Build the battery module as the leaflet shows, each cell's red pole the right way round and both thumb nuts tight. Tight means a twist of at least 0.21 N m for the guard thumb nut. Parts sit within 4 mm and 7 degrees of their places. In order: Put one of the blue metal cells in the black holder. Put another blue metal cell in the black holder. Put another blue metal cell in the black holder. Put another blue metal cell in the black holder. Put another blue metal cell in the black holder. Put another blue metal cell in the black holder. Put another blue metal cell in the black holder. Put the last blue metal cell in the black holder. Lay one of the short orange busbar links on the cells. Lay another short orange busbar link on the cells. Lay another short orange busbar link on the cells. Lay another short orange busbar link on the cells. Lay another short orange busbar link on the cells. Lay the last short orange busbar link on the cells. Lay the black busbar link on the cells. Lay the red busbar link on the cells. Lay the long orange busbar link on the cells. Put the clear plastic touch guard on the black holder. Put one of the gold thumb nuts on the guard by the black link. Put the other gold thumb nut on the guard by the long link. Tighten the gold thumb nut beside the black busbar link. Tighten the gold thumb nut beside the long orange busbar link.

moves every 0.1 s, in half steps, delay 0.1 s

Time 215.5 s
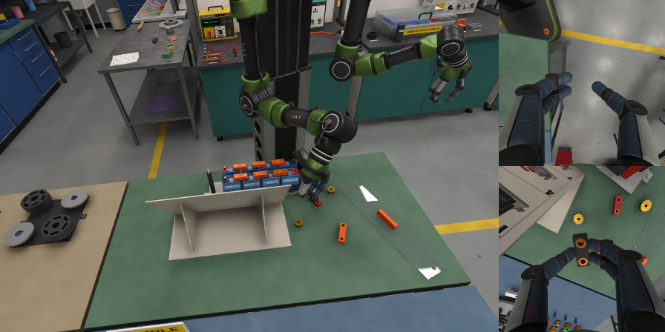C542 R536664400497600506571498571015t500484645i512515646m488516646e492623474 L671646491500600500599500517029t500524645i512478646m488478646e584622527

R502498626499444496500
R494500629498444494500
R490500630499444496500
R484500629499446496500
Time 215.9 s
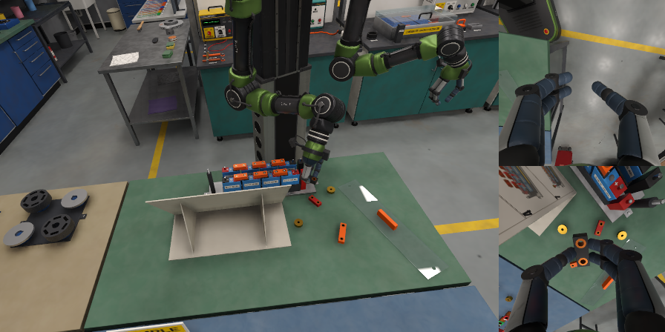C542 R536664418498600504547498588015t500484645i512515646m488516646e476620485 L671646491500600500599500517029t500524645i512478646m488478646e584622527

R483500628499446496500
R480504627499446496500
R482512626499446496500
R484528619498448497500
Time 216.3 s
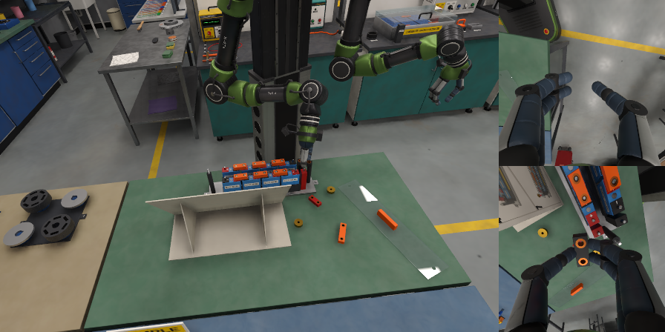C542 R534664438498600502520498598015t500484645i512515646m488516646e456613484 L671646491500600500599500517029t500524645i512478646m488478646e584622527

R486542608498452497500
R487554584498462497500
R490560559500472497500
R493550533
